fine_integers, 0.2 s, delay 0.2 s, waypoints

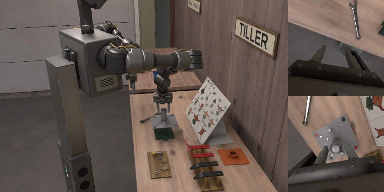R 443 -96 994, 12 12 -99, 72 -69 0, 52. L 441 260 1020, 0 0 -100, -35 -93 0, 64. Base. Camera -484 -1333 1808, 49 77 -42, 83 -55 -4
44328,-9555,99444,-28242,-12009,-2456,5164,44089,26024,102029,30896,-5663,-53,6434,0,0,0

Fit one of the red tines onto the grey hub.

44764,-16404,103961,-29636,-8993,-2307,4564,44019,26027,102150,30824,-5684,122,6434,1,0,-11
